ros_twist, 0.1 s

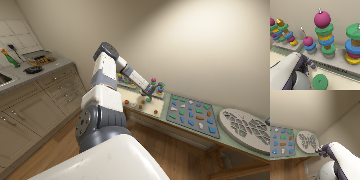R 477 31 424, 0 0 -100, 100 0 0, 96, tips 15 -12 123, 21 106 124, 4 106 125, -13 107 122, -28 104 102. L 464 534 52, 32 -3 -95, -10 -99 0, 39, tips 15 -10 125, 15 -84 125, 6 -43 74, -10 -41 66, -21 -39 60. Base. Head 63 40. Camera 89 75 610, 35 68 -64, 89 -46 0

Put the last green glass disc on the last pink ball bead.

right_twist: {linear: {x: 0.000, y: 0.000, z: 0.000}, angular: {x: 0.00, y: 0.00, z: 0.00}}
right_gripper: {position: 0.096}
right_thumb: {thumb_x: 0.000, thumb_y: 0.000, thumb_z: 0.000}
right_index: {index_x: 0.000, index_y: 0.000, index_z: 0.000}
right_middle: {middle_x: 0.000, middle_y: 0.000, middle_z: 0.000}
right_ring: {ring_x: 0.000, ring_y: 0.000, ring_z: 0.000}
right_little: {little_x: 0.000, little_y: 0.000, little_z: 0.000}
left_twist: {linear: {x: 0.002, y: 0.003, z: -0.085}, angular: {x: 0.00, y: 0.00, z: 0.00}}
left_gripper: {position: 0.039}
left_thumb: {thumb_x: 0.000, thumb_y: 0.000, thumb_z: 0.000}
left_index: {index_x: 0.000, index_y: 0.000, index_z: 0.000}
left_middle: {middle_x: 0.000, middle_y: 0.000, middle_z: 0.000}
left_ring: {ring_x: 0.000, ring_y: 0.000, ring_z: 0.000}
left_little: {little_x: 0.000, little_y: 0.000, little_z: 0.000}
cmd_vel: {linear: {x: 0.000, y: 0.000}, angular: {z: 0.00}}
head: {pan: 0.00, tilt: 0.00}
